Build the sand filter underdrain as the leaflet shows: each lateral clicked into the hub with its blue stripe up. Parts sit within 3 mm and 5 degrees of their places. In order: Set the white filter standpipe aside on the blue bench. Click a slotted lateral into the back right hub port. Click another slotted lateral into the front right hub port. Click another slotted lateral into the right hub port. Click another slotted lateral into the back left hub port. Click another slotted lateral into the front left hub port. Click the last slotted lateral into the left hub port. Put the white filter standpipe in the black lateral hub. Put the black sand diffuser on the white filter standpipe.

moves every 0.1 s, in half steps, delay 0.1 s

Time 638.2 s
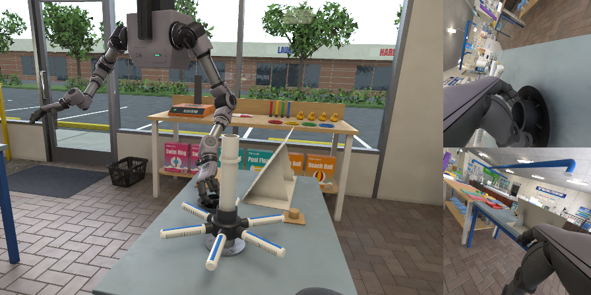C515 R266574623482593467406473478096t515488623i526605624m505606625r484606622l460602603e318493710 L494618504544587477547500588059t515493625i524419625m505418625r489460566l473462559e505534602

Lt500496500i500505500m500505500
Li500501500m500505500
Lt500501500i500499500m500505500
Lt500494500i500503500m500503499
Lt501481498i499510499m500508498r500499498l500500498
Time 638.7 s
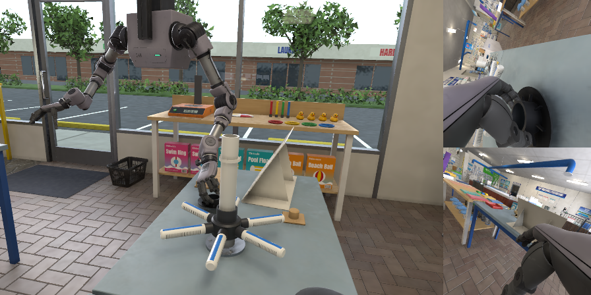C515 R266574623482593467406473478096t515488623i526605624m505606625r484606622l460602603e318493710 L494618504544587477547500588055t515492625i523421625m505424626r489460566l473462559e506534602

L500496500t502468495i499515498m500512496r500500497
L498482499t502467493i499515497m500514495r500500497l500500497
L499464497t502466493i499518497m500517495r500500497
L500440493499500497500t503467493r500500497l500500498
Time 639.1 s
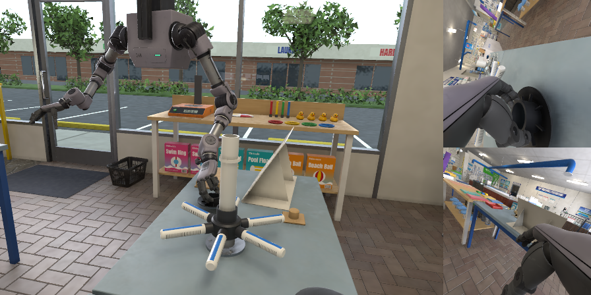C515 R266574623482593467406473478096t515488623i526605624m505606625r484606622l460602603e318493710 L494615504544587477547500589051t515489624i523422625m505424625r489460563l473462557e506533602

L497420486i499519496r500500497l500500498
L490404472499498497500r500500497l500500498
L488398461
L486394452499498497500r500499498l500499498
